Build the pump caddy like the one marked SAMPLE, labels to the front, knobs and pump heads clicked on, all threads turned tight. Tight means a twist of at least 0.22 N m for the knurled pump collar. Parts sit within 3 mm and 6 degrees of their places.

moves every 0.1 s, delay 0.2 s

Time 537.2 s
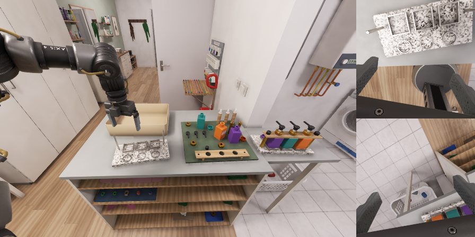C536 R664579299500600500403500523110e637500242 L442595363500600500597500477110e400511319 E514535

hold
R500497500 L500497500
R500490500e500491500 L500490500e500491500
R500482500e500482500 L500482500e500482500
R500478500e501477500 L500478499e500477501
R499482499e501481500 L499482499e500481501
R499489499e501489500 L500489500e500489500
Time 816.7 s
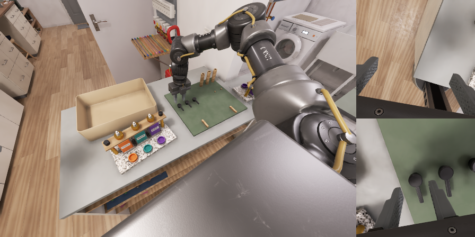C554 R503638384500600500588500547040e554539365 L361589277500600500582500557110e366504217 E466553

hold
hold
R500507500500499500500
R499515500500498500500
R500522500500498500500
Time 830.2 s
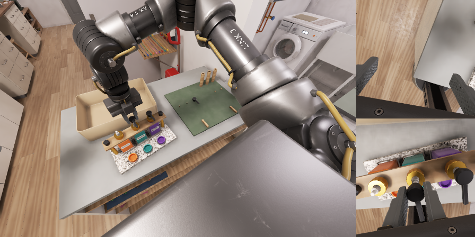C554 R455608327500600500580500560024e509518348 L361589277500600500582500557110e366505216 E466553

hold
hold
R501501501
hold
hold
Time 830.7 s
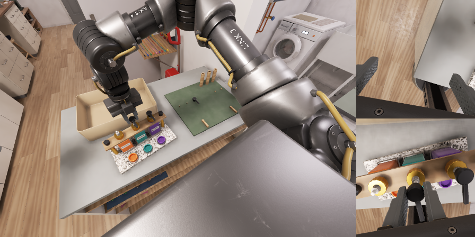C554 R455608327500600500580500560024e509518348 L361589277500600500582500557110e366505217 E466553

hold
R500501500500499500500
R500503500
R499504500500499500500
R500504500
R500504500
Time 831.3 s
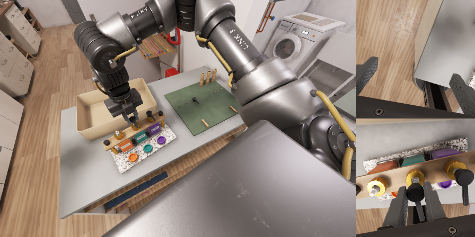C554 R455609327500600500579500561024e509519348 L361589277500600500582500557110e366505217 E466553

R500504499
R500505500
R500506500
R501509500
R501511500
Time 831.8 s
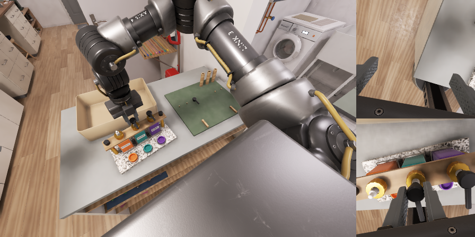C554 R455611327500600500579500561024e508520348 L361589277500600500582500557110e366505217 E466553

R500513500
R500515500
R500516500
R501515500
hold
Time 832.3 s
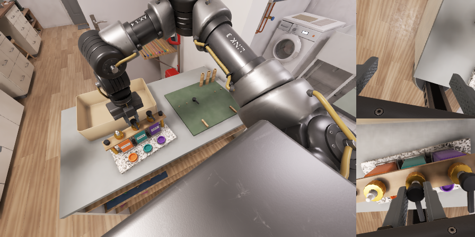C554 R454613327500600501579500561024e507522349 L361589277500600500582500557110e365505217 E466553

hold
R500511500
R501507500
R501502500
R501499500e500495498
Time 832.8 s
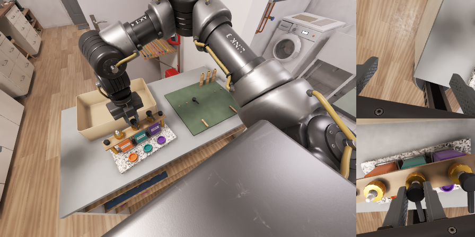C553 R454613327500600501579500561024e507522349 L361589277500600500582500557110e365505217 E466553

R500498499
hold
hold
hold
hold
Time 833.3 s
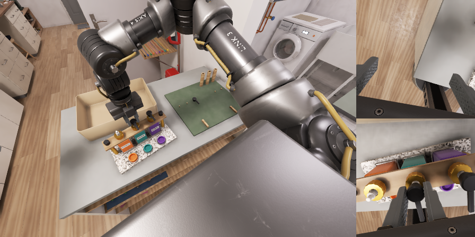C554 R455613327500600500579500561024e508520348 L361588277500600500582500557110e366505217 E466553

R501499500500500500512
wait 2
R500500500
R500494501
R501485502
R510478509500500500504
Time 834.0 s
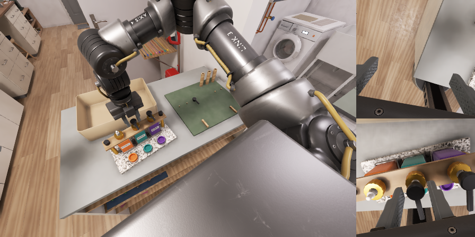C554 R455612327500600501579500561036e508520348 L361589277500600500582500557110e366505217 E466553

R523480521500501500500
R535486533499502500500
R542493541499502500500
R545499544500502500500
R545506543500502500500e548504515
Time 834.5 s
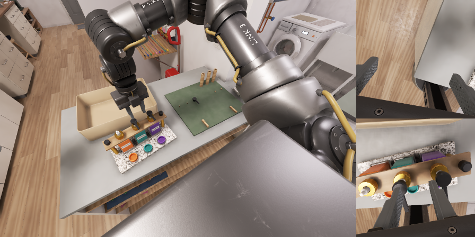C554 R462605334500600500580500560040e518515352 L361589277500600500582500557110e366505217 E466553

R544511542500503500500e546507513
R543515541
R543519541500502499500
R542522540500502499500
R541525540500503500500
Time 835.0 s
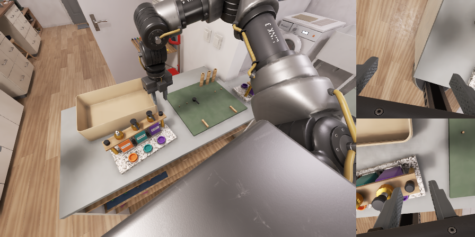C554 R483608355500600500582501557040e542518359 L361589277500600500582500557110e366505217 E466553

R540527539
R540528538501502500500e530518504
R540527538501502500500e526516502
R540527539501502500500e525515501
R540526539500502500500e521520502
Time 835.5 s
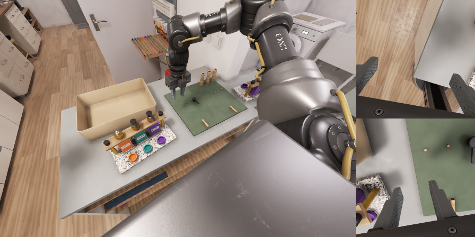C554 R503620374500600499584501554040e558527362 L361589277500600500582500557110e366505217 E466553

R539524538500502500500e521524502
R538523537500503500500e519523501
R530521529
R518519518
R508514508
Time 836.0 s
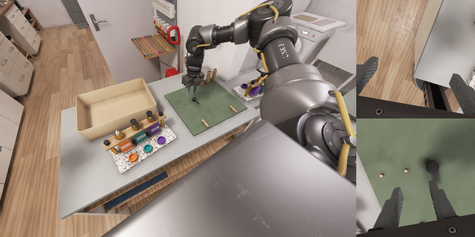C554 R522632393500600499586501551040e569537363 L361589277500600500582500557110e366505217 E466553

R502508502
hold
hold
hold
hold
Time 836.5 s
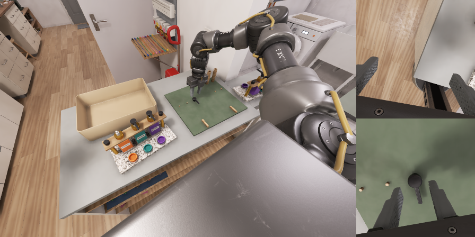C554 R527638398500600499586501550040e570541364 L361588277500600500582500557110e366505217 E466553

hold
hold
R499499499
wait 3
R500507500
R500514500501500500500
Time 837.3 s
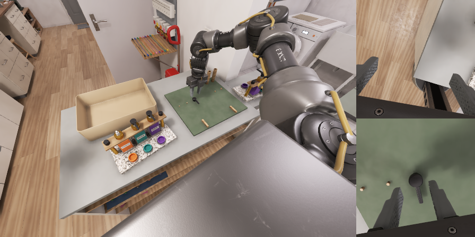C554 R527638398500600499586501550040e570541364 L361588277500600500582500557110e366505217 E466553

R501522500
R501524500
R500521500e499516502
R500514500e501514501
R500507500e500509500
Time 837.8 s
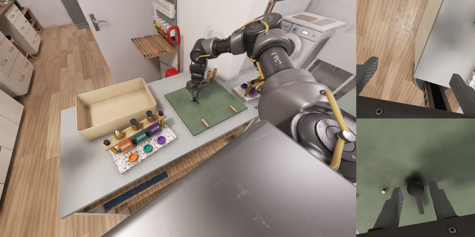C554 R527646398500600500586500550040e569545364 L361588277500600500582500557110e366505217 E466553

hold
R500499500
R501500499500500500460
hold
R500500500
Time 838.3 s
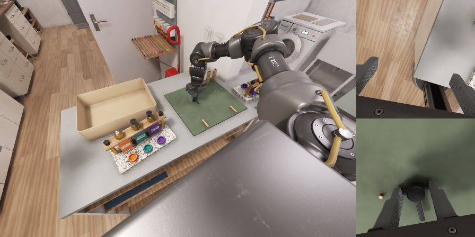C554 R527649398500600500586500550040e569549365 L361589277500600500582500557110e366505217 E466553

hold
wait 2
R500498500
R500490500
R498480498
R490473491
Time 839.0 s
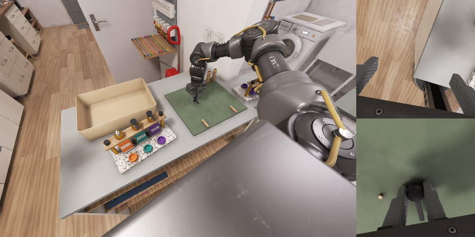C554 R527649398500600500586500550024e569549364 L361589277500600500582500557110e366505217 E466553

R481471481
R471471472500499499500
R464472467500498499500
R462474465
R462474465
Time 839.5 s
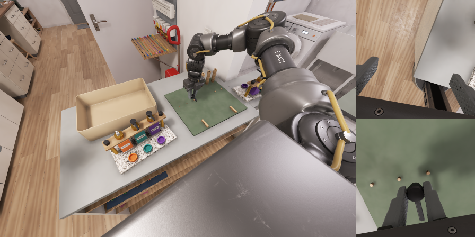C554 R520637392500600500586500551024e569543364 L361589277500600500582500557110e366505217 E466553

R462473464499498501500e475477499
R462471464e472471497
R464470465500498500500e469470495
R464470465e468475494
R463470466499499500500e466471491
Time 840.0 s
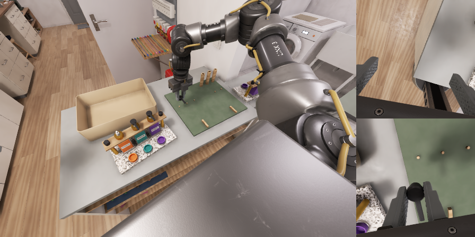C554 R502624374500600501585500553024e558533364 L361589277500600500582500557110e366505217 E466553

R463471465499498500500e465471489
R462474464e463474488
R461478463500498500500
R459481462
R459483462500498500500
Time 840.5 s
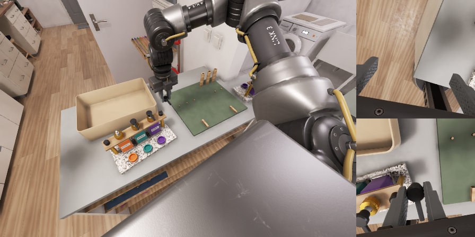C554 R485610358500600501583499555024e542519359 L361588277500600500582500557110e366505217 E466553

R458486461e457488483
R458489461499498500500e456483477
R458494460e455486475
R458498461500498501500e455493475
R458503460500498501500e456501476
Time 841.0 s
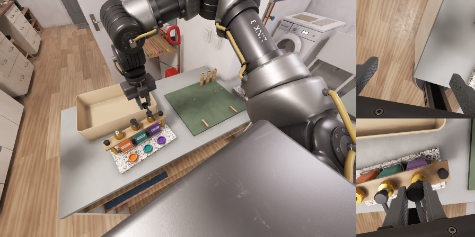C554 R465602339501600500582499557024e521513351 L361589277500600500582500557110e366505217 E466553

R459505462
R463506466500499500500
R470507472500499500500
R482512483
R492515492
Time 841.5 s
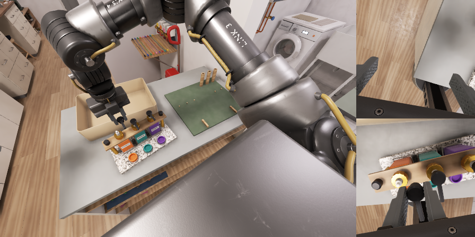C554 R445603320501600500580499559024e500512339 L361589277500600500582500557110e366505217 E466553

R499512499
hold
R501501501
hold
hold
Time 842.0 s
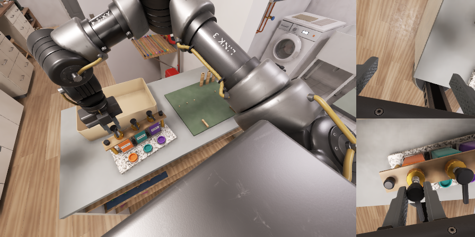C554 R440608315501600500580499560024e494516336 L361589277500600500582500557110e366505216 E466553

hold
hold
R501500501
hold
hold
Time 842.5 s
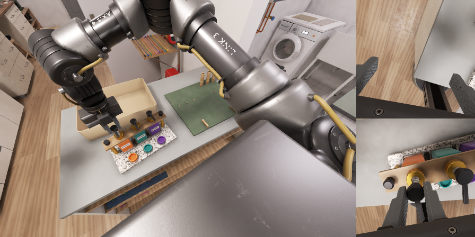C554 R440608316501600500580499560024e494516336 L361589277500600500582500557110e366505217 E466553

hold
R500501499500499500500
R500503499
R500504499
R501504500
R501504500
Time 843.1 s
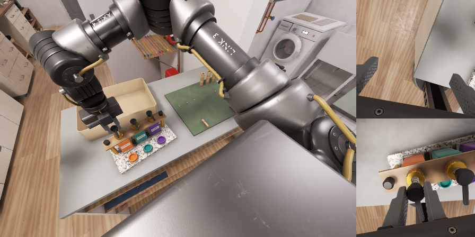C554 R440609316500600500579499561024e494516336 L361589277500600500582500557110e366505217 E466553

R501504500
R500505500
R500507500
R500509500
R500511500
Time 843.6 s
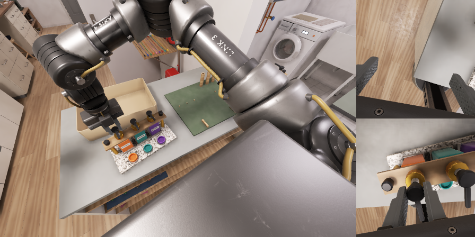C554 R440611316500600500580500561024e493518337 L361589277500600500582500557110e366505217 E466553

R501513500
R501515500
R501517500
R501518500
hold
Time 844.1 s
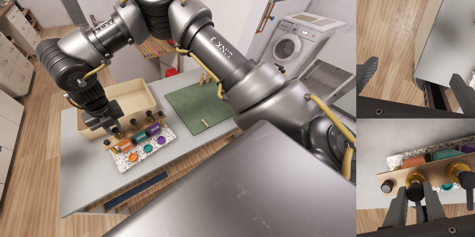C553 R440613316500600501580500561024e492519337 L361588277500600500582500557110e365505217 E466553

R501514500
R501510500
R501506500
R501501500
R501498500
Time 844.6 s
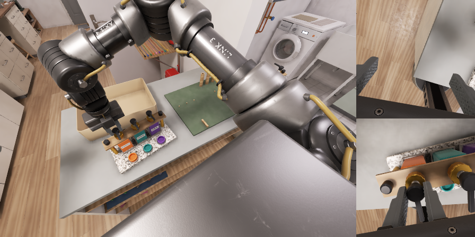C554 R440613316500600501580500561024e492520337 L361589277500600500582500557110e365505217 E466553

R501497500
hold
hold
hold
hold
R500500500
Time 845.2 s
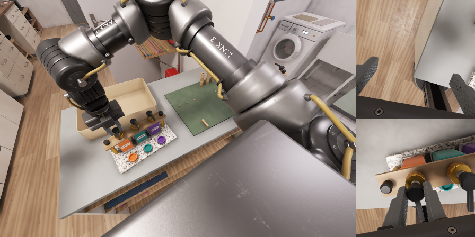C554 R440612316500600500579500561024e493519337 L361588277500600500582500557110e366505217 E466553

hold
hold
hold
R501499500500500500512
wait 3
R500496499
R500486499
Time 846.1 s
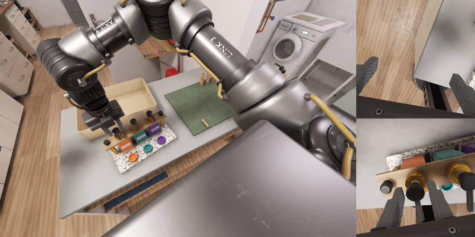C554 R440612316500600500579500561036e493519337 L361589277500600500582500557110e366505217 E466553

R503476503
R511470510
R520469518500500500540
R528467527500500500540
R532466532499500500540
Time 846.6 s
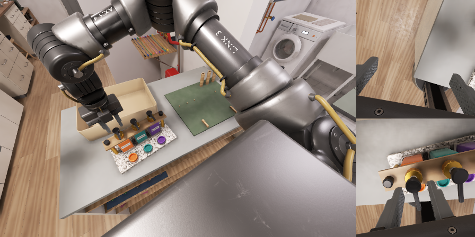C554 R442605317500600500580499561036e497514337 L361589277500600500582500557110e366505217 E466553

R533466533499500500529
R530469530e539477507
R523477522e529477499
R515485515e519480495
R507493506
